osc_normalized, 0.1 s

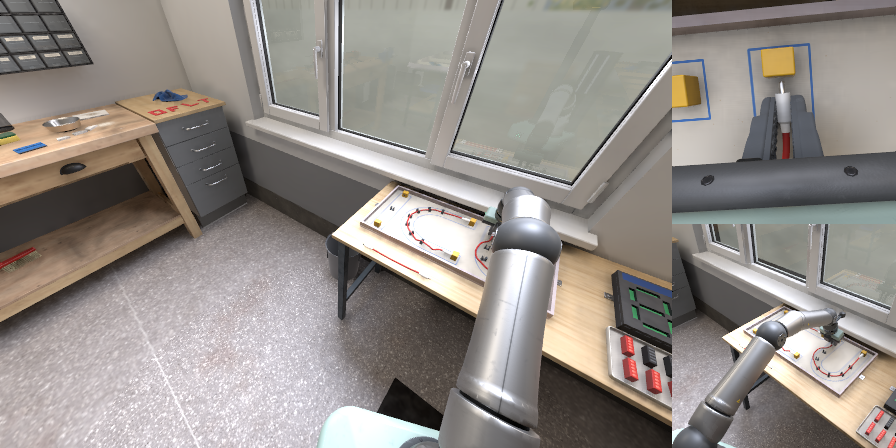R 779 -257 27, 35 -16 -92, -41 -91 0, 11. Base. Camera 14 170 657, 72 17 -67, 23 -97 0

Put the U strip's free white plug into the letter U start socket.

[0.010, -0.005, -0.002, 0.000, 0.000, 0.000, 1.00, 0.000, 0.000, 0.000]
